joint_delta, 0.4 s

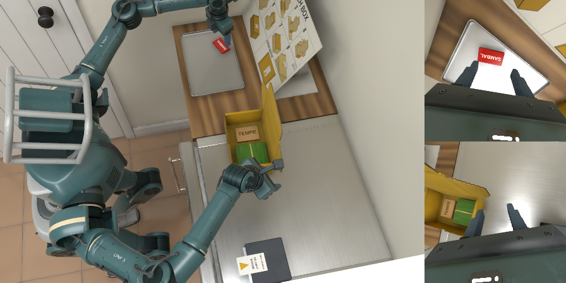R joints 126 40 -114 93 -80 59 -149, 584 -160 156, 53 21 -82, 36 -93 0, 50. L joints 115 51 -114 60 103 -91 29, 557 452 81, 7 3 -100, 39 -92 0, 70. Torso joints 253. Base. Camera 373 -557 1262, 5 44 -89, 98 -18 -3

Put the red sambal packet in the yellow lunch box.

L473505500483494515490521 B500500500
